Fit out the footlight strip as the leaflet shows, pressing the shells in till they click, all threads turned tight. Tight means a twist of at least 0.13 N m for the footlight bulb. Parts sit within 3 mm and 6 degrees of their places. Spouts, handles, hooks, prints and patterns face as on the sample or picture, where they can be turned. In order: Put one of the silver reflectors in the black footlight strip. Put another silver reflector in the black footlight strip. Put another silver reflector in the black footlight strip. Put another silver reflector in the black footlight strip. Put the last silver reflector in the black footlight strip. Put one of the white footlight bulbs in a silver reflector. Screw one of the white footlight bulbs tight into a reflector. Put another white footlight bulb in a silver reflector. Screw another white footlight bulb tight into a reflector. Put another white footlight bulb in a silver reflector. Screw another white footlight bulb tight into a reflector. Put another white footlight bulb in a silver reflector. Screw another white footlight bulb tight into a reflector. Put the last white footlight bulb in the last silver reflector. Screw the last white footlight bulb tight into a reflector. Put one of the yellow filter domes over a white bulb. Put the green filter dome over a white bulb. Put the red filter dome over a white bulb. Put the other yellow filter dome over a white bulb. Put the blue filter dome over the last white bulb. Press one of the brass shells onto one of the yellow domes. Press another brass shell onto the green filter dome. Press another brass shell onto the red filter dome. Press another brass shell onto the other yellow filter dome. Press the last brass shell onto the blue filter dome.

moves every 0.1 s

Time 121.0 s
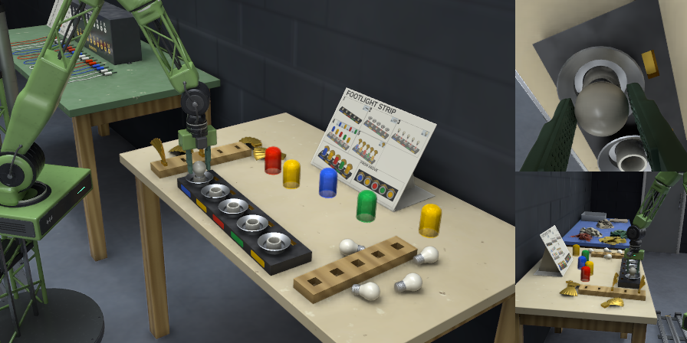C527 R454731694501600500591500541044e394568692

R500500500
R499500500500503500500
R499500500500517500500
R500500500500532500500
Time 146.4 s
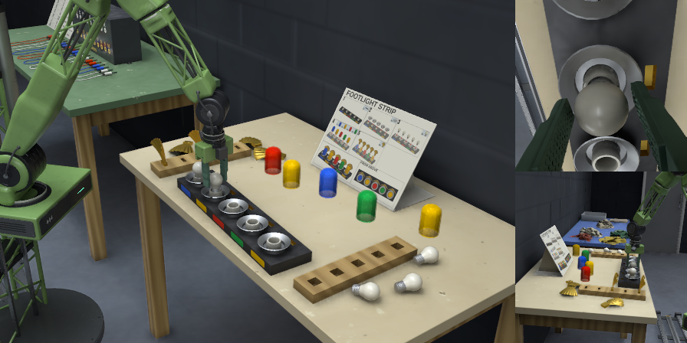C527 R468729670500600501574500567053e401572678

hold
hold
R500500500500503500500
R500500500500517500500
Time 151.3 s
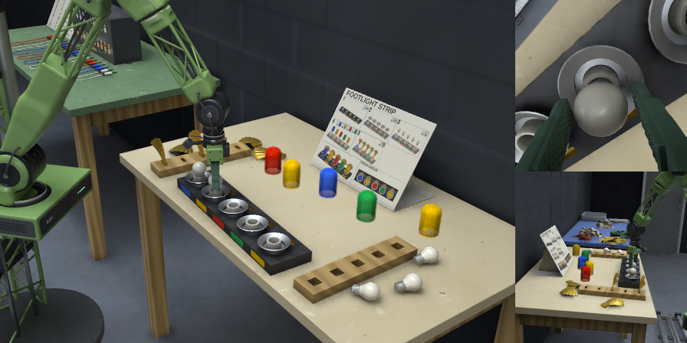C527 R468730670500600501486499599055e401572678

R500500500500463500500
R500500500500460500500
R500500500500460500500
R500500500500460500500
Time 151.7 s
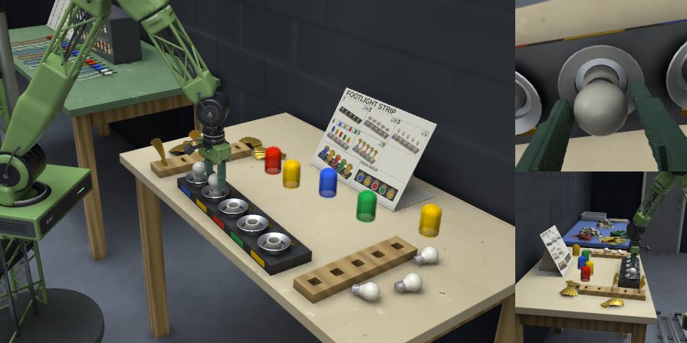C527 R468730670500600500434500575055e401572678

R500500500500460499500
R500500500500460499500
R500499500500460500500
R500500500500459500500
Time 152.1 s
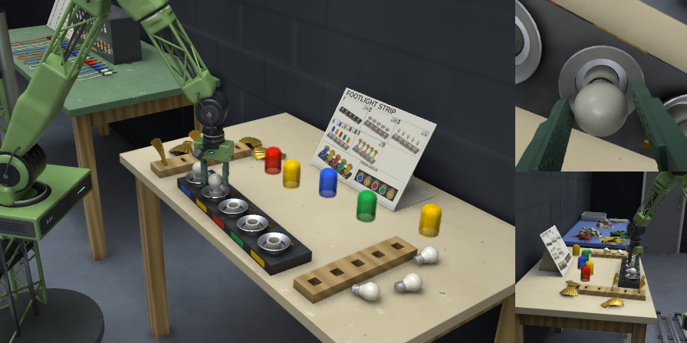C527 R468730670500600500403500523055e401572678

R500500500500459500500
R500500500500460500500
R500500500500460500500
R500500500500460500500
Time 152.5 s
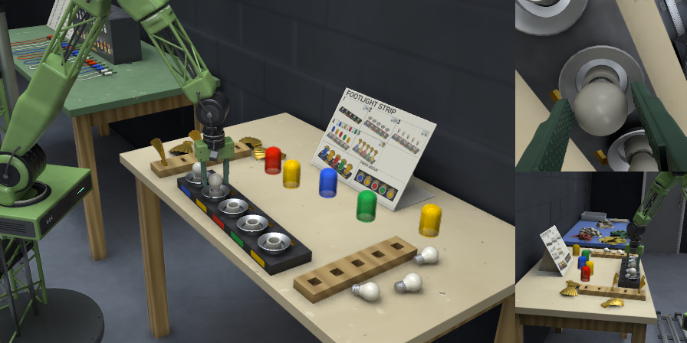C527 R468730670500600500407500462055e401572678

R500500500500460500500
R500500500500460500500
R500500500500460500500
R500500500500459500500
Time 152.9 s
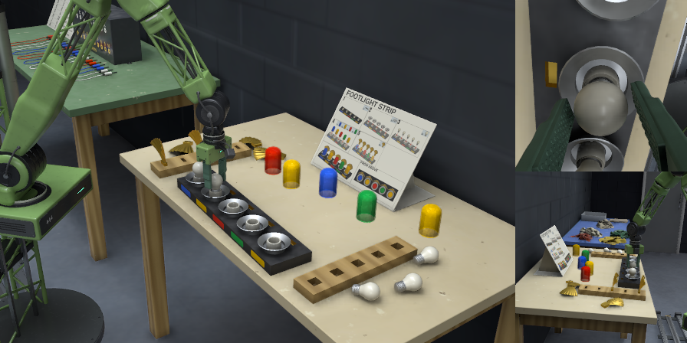C527 R468730670500600500446500416055e401572678

R500500500500459500500
R500500500500460500500
R500500500500460500500
R500500500500460500500
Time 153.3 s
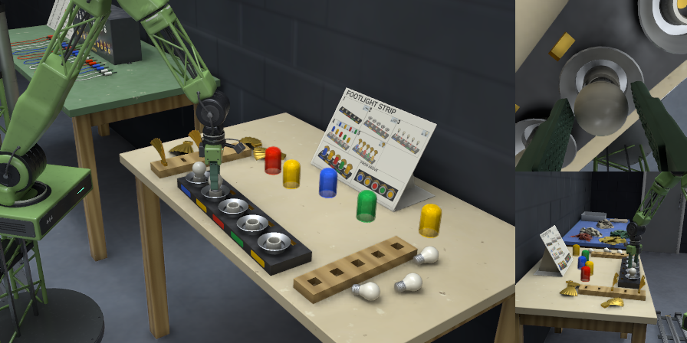C527 R468730670500600500497500400055e401572678

R500500500500460500500
R500500500500460500500
R500500500500460500500
R500500500500460500500
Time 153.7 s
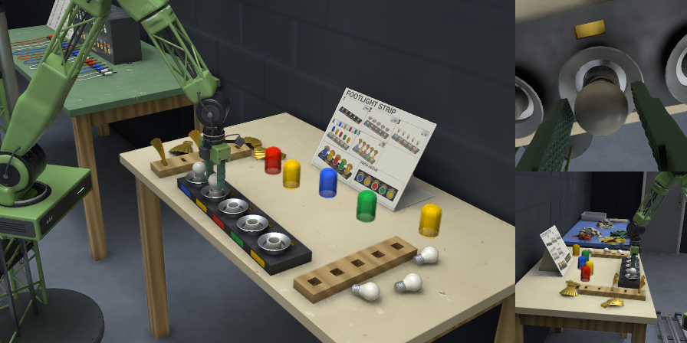C527 R468730670500600500555500417055e401572678

R500500500500459500500
R500500500500459499500
R500500500500460499500
R500500500500460500500
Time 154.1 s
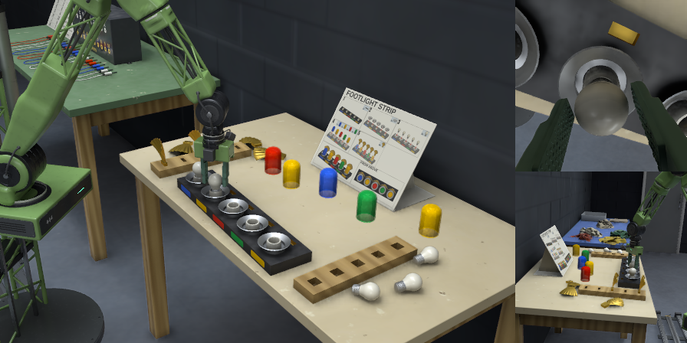C527 R468730670500600500596500472055e401572678

R500500500500460500500
R500500500500460500500
R500500500500460500500
R500500500500460500500
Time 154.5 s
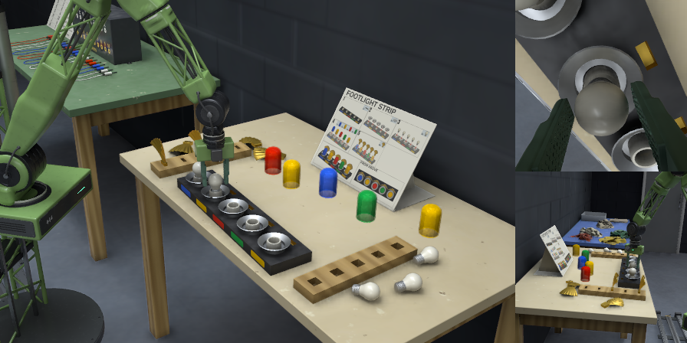C527 R468730670500600500597500525055e401572678

R500500500500469500500
R500500500500485500500
hold
hold
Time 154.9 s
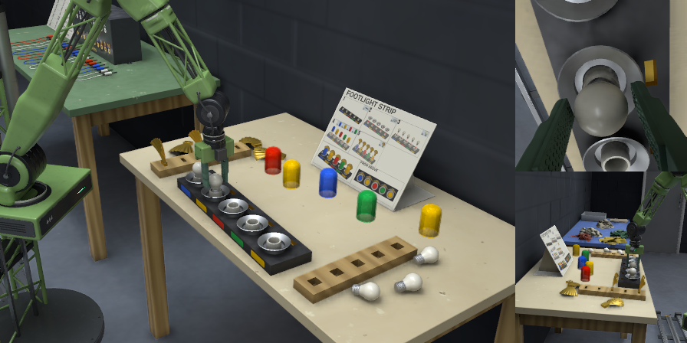C527 R468730670500600500582500558055e401572678

hold
R500500500500500500486
hold
hold
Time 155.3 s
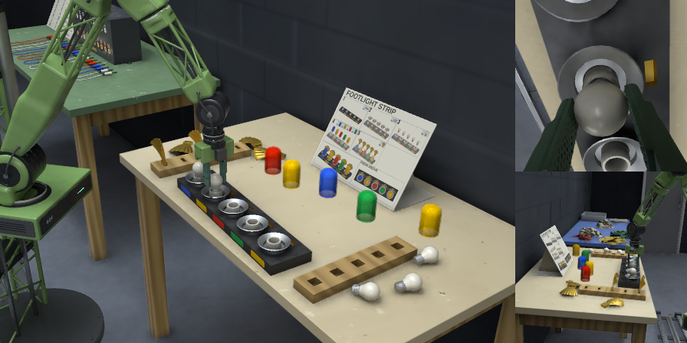C527 R468730670500600500582500558043e401572678

hold
R500500500500509500500
R500500500500526500500
R500500500500537500500
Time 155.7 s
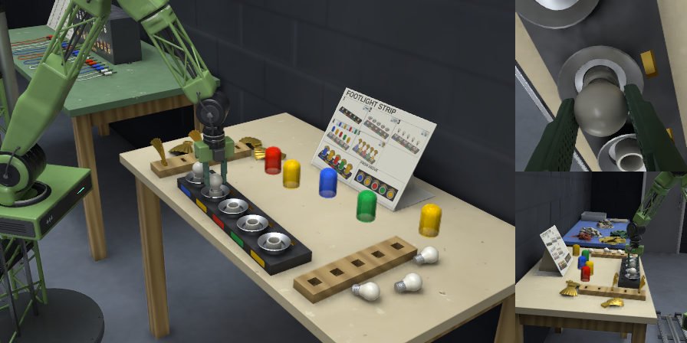C527 R468730670500600500594500535043e401572678

R500500500500540500500
R500500500500540500500
R500500500500540500500
R500500500500540500500
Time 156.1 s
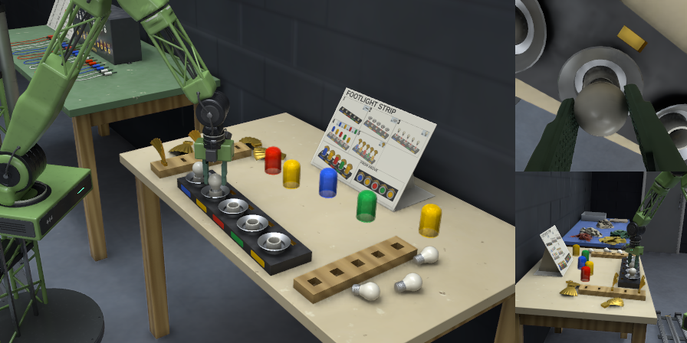C527 R468730670500600500597500475043e401572678

R500500500500541500500
R500500500500541500500
R499500500500540500500
R499500500500540500500
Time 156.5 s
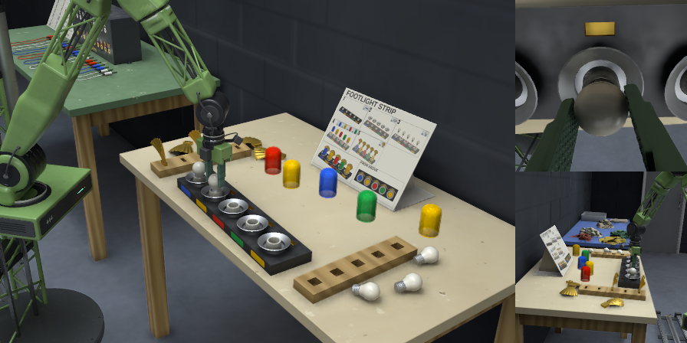C527 R468730670500600500570500428043e401572678

R499500500500540500500
R499500500500540501500
R499500500500540501500
R499500500500541500500
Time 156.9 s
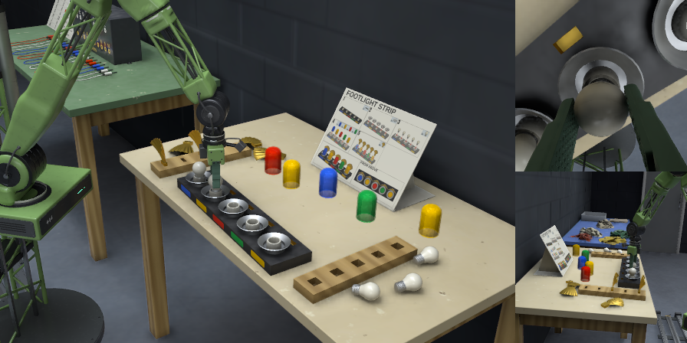C527 R468730670500600500508500400043e402572678

R499500500500541500500
R499500500500540500500
R499500500500540500500
R499500500501540500500
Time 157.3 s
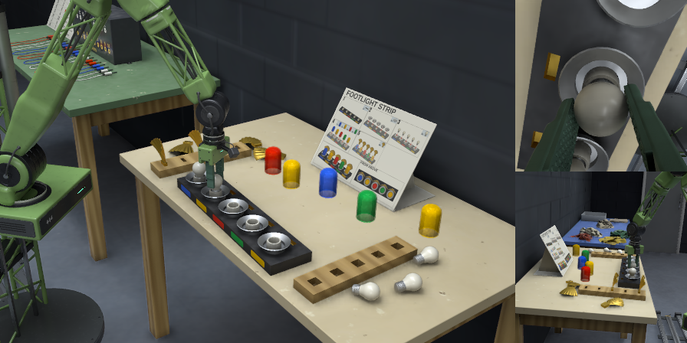C527 R468730670500600500449500414043e402572678

R499500501501540500500
R499500501500540501500
R499500500500541501500
R500500500500541500500
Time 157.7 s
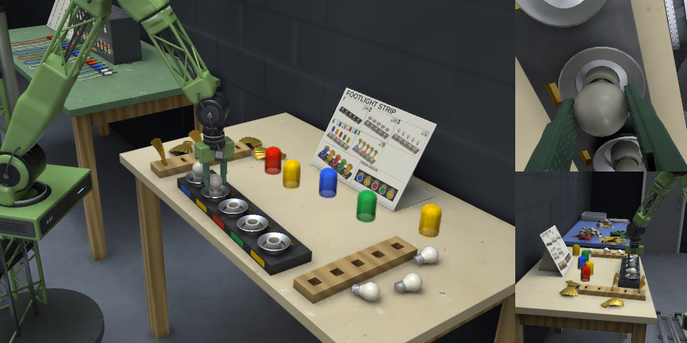C527 R468730670500600500408500460043e402572678

R500500500500540500500
R500500501500540500500
R499500501500540500500
R500500500500540500500
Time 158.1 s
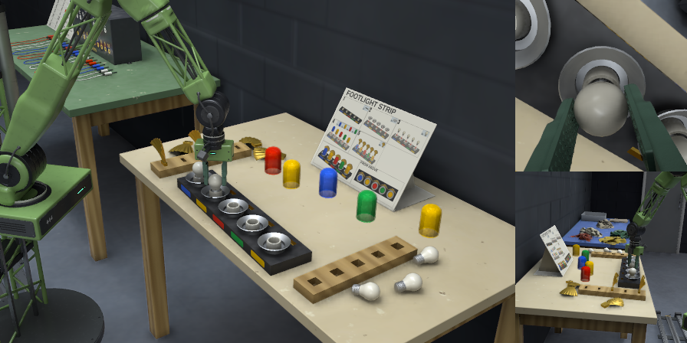C527 R468731670500600500402500520043e402572678

R500500500501541500500
R500500500501541500500
R500500501500540500500
R500500501500540501500
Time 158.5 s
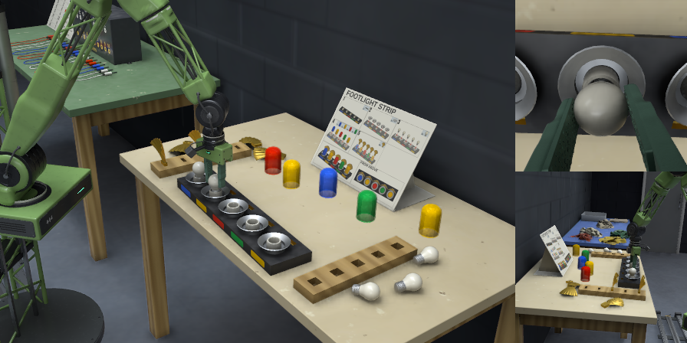C527 R468731670500600500432500573043e402573678

R500500500500540501500
R500500500500540500500
R500500500500540500500
R500500501500531500500
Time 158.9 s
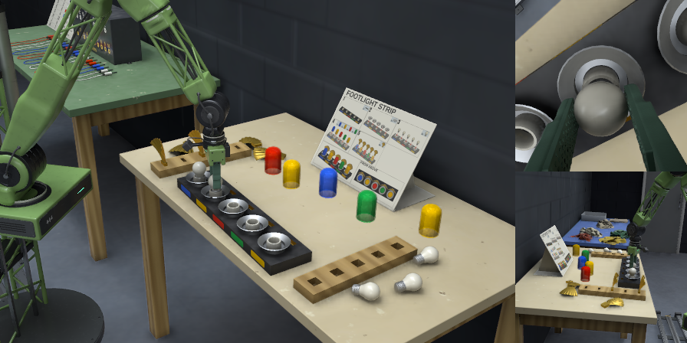C527 R468731670500600500484500599043e402573678

R500500501500515500500
hold
hold
R500500500500500500512
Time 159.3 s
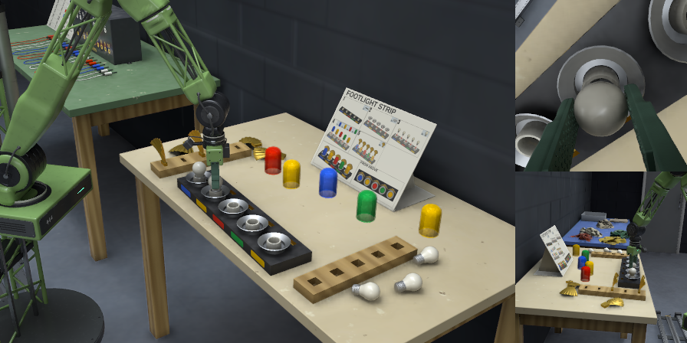C527 R468731670500600500492500600043e402573678

hold
hold
hold
R500500500500497500500
